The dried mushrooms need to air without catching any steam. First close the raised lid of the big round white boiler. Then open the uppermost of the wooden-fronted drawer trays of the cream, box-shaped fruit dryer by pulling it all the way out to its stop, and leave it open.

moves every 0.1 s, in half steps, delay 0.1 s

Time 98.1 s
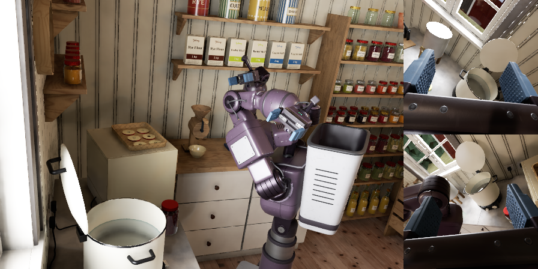C521 R554598696426507433440540569094e586672768 L578598544429507430433467566094e550607637

hold
L489502496505502503500
L471506488512504508500
L446512479521506512500
L426516472528506514500
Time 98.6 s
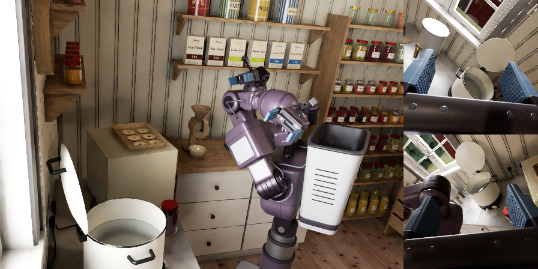C521 R554598696426507433440540569094e586672768 L570600541426510434437456564094e548608636

L417516469532508515500
L417516467535508517500
L417516467535506517500
L417518467535506517500
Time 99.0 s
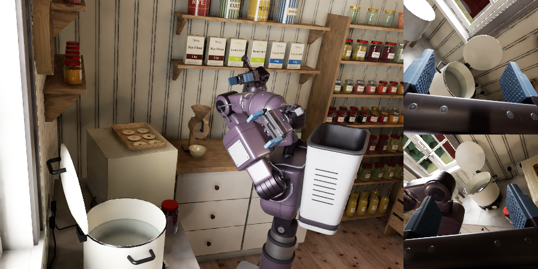C521 R554598696426507433440540569094e586672768 L552603534421516440446434553094e540610631

L415518470535506517500
L415518470534506515500
L417516469536506512500
L417516469536504512500
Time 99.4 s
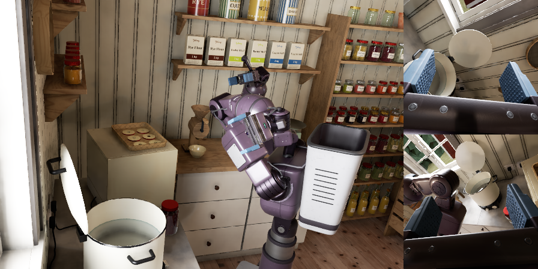C521 R554598696426507433440540569094e586672768 L535607528417522449456417536094e535612627

L417516469536504512500
L415518470538504512500
L415516470538502512500
L417516467537502510500
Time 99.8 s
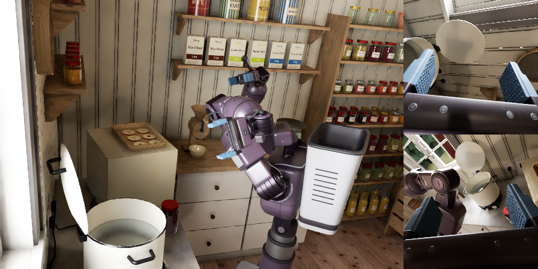C521 R554598696426507433440540569094e586672768 L519610522414527456463408516094e531613622

L417516469537502510500
L417516469539502510500
L417516469539500508500
L417516469538500506500
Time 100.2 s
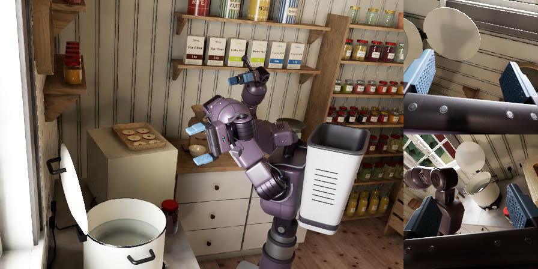C521 R554598696426507433440540569094e586672768 L502614515412532465469405489094e528612615

L416518472536500506500
L416518472538500506500
L418518471538498504500
L418516471538498504500
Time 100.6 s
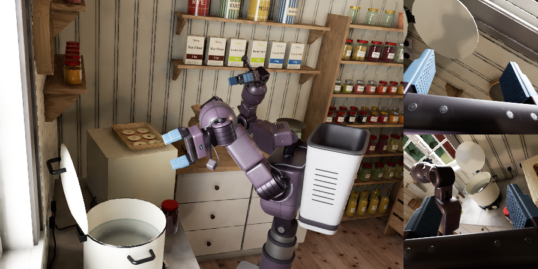C521 R554598696426507433440540569094e586672768 L483618508411538475473412461094e525612606

L416518472538498504500
L416518474539498501500
L418520473539498501500
L419520475537498500500
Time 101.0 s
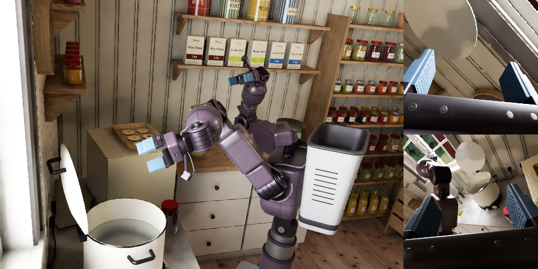C521 R554598696426507433440540569094e586672768 L467622503411542484475424439094e523612595

L417522478537496500500
L416524480538496498500
L423524485536496498500
L434524488530496497500
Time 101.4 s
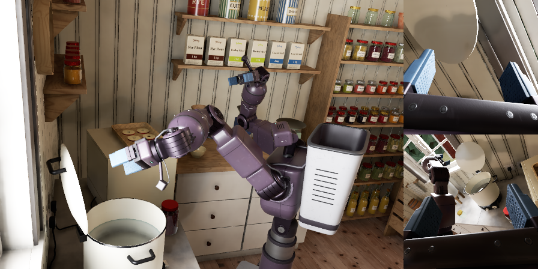C521 R554598696426507433440540569094e586672768 L450627498412546494476444421094e520615582

L449518493522496499500
L463514498516498498500
L477510499510498500500
hold
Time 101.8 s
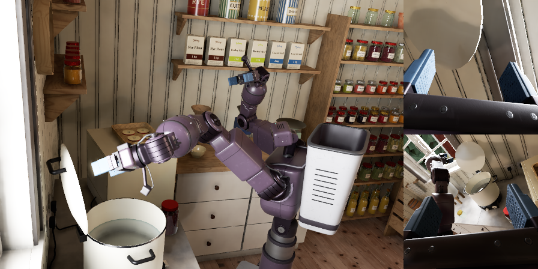C521 R554598696426507433440540569094e586672768 L441631497412548499477456413094e518618576

hold
hold
L496502501
L472524502
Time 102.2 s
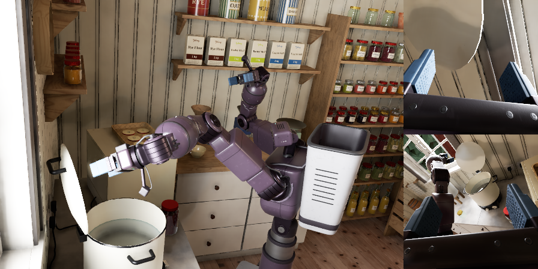C521 R554598696426507433440540569094e586672768 L441631497412548498478456413094e517619576

L447546502
L429554504
L426550508502502500500
L441546519
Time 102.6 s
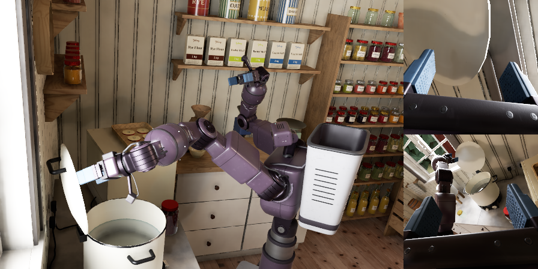C521 R554598696426507433440540569094e586672768 L428641498412548499477456413094e512626573

L466540530500504502500
L505524542497512505500
L543508544495520507496
L572504545496526509500
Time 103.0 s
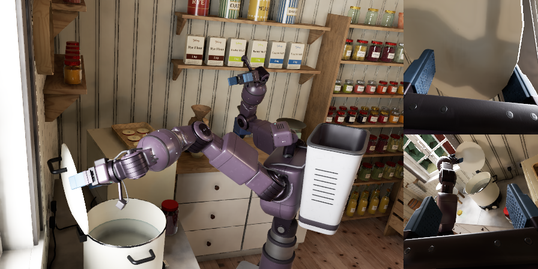C521 R554598696426507433440540569094e586672768 L428646505411545505472454416094e512626578

L581508549494532510482
L578516546492534508500
L574518539489534507467
L570524536487532505500
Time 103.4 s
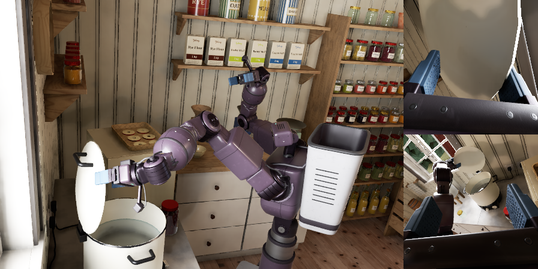C521 R554598696426507433440540569094e586672768 L447649514412540524456445429061e517618583

L567528534484532504481
L566530530482532504500
L563532527482532502500
L556536522480528502500
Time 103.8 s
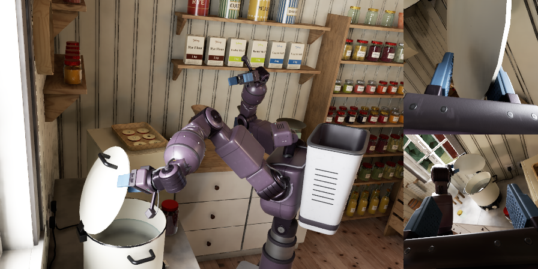C521 R554598696426507433440540569094e586672768 L458654520416541536445437445047e519616584

L550538522478528501500e505494503
L544540521475526499500e510488498
L541542519473524500500e509490502
L539548520473522498500e509490504
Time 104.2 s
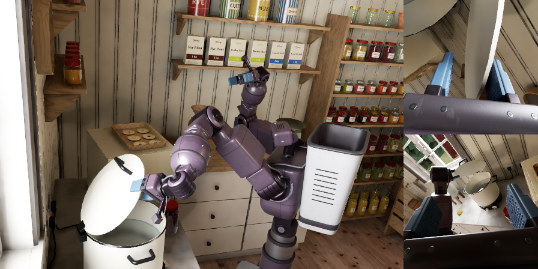C521 R554598696426507433440540569094e586672768 L468662524423547543438429468047e520614585

L536554523470520496500e506494509
L538564522470518496500
L542574521469516497500
L539580518469514497500
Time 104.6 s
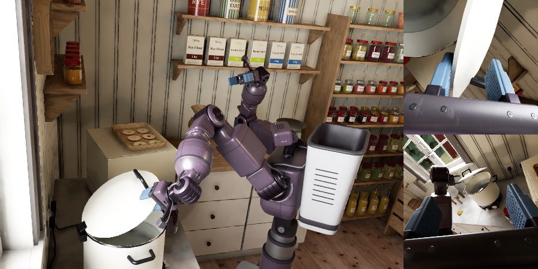C521 R554598696426507433440540569094e586672768 L477678529431560541433426495047e519616589

L532582515469512497500
L525578511470508496500
L520570508470506496500
L513552505469504497500
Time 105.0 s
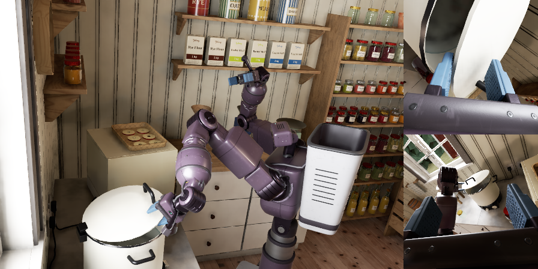C521 R554598696426507433440540570094e586672768 L482692531434568532432428513047e513623594

L509532504469504497500
L507522503481502496500
L508520498
L507516496
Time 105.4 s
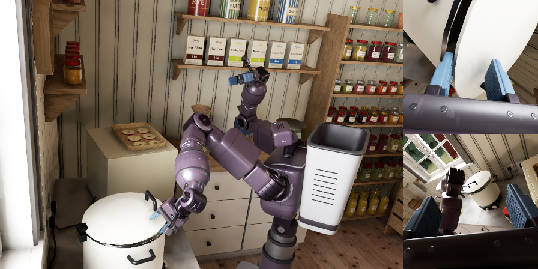C521 R554598696426507433440540569094e586672768 L484698531436573523431432524047e511628600

L509512496
L512510497
L511510495
L515510495
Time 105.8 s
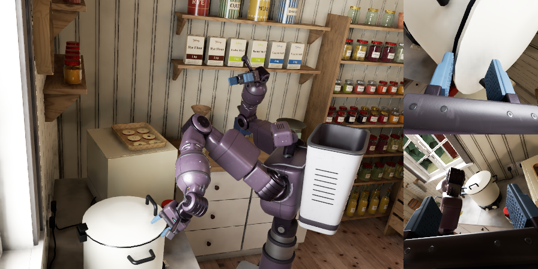C521 R554598696426507433440540569094e586672768 L486700531436573523431432524047e510629598

L515510495
L509506496
hold
hold
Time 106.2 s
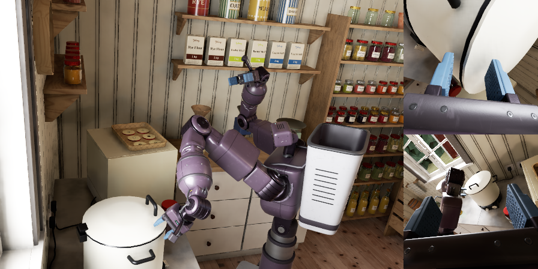C521 R554598696426507433440540569094e586672768 L488702530436573523431432524047e509629597

hold
R488518509504500499500 L515484495
R474538520507502496493 L528468490500500500540
R458560532511502495500 L542452484500500500540
R449574538515502495489 L549444481500500500540
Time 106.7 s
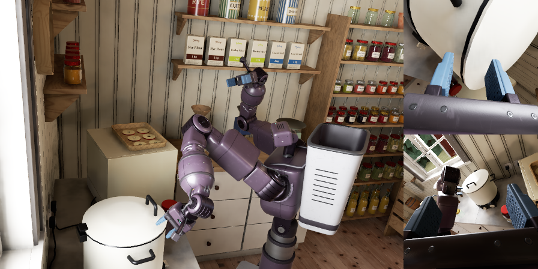C521 R550603698426510433441538571094e587677769 L491697529436573523431432524047e511626596

R443582539517502492500 L549444481500500500540
R444580541517502492486e512556506 L545450482
R444580541517502492500 L534460486
R442582542517502492495 L524472490
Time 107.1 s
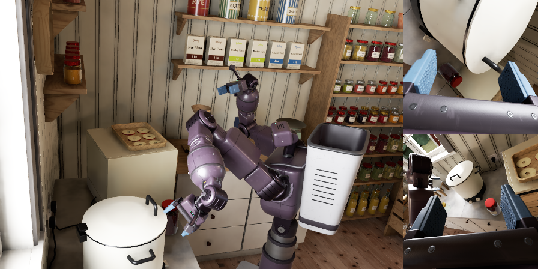C521 R538619707426521436444532576079e590689771 L501686525436573523431432524094e515621593

R442582542519502494500 L511486495
R444582541519500494496 L504496499
R446580541517500492500
R444580541517500492496
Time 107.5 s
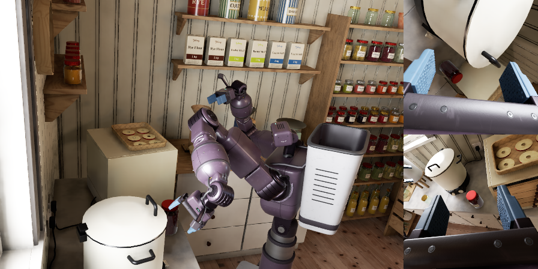C521 R526637715427533440445524580070e593698772 L504683524436573523431432524094e516620593

R443580539517502492500e505532497
R443582539517502492496e503530493 L500500500
R443582537517500492500e501526496
R443582537517500492495e501520496 Le504496499
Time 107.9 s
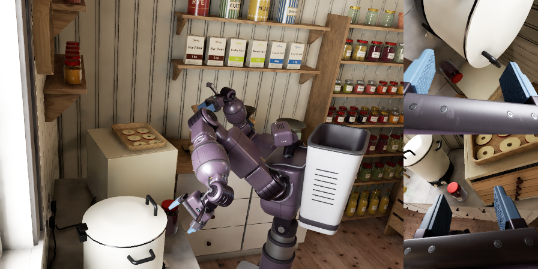C521 R514653724429544445447518583062e594704771 L504683524436573523431432524094e516620593

R442582536517500492500e496518493
R444580533517500492500
R443582531517500492500
R441582530517500492500
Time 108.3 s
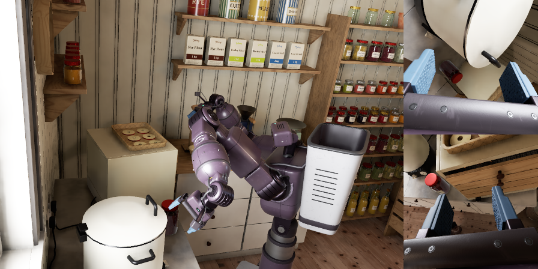C521 R502670731432554451447510584057e593707769 L504683524436573523431432524094e516619593

R438584524517498492500
R440582516517498492500
R446572506515500493500
R452558498513500493500
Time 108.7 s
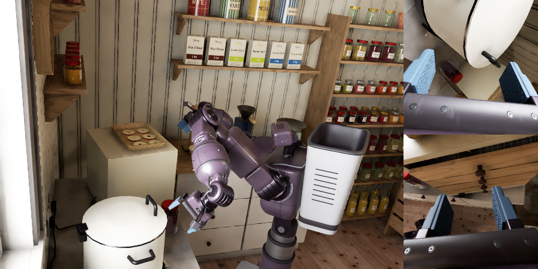C521 R489688735436564457446503584057e589709766 L504683524436573523431432524094e516619593

R463544492509500496500
R475530491505500497500
R488516492
R495504497502500500500
